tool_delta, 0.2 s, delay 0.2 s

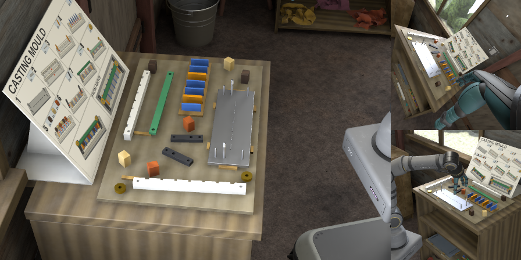R 295 839 1404, 0 100 0, -98 0 -22, 81, tips 13 -10 103, 18 89 104, 3 90 105. Base. Camera 1112, -1 69 73, 100 1 0

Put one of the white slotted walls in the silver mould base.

R500500543
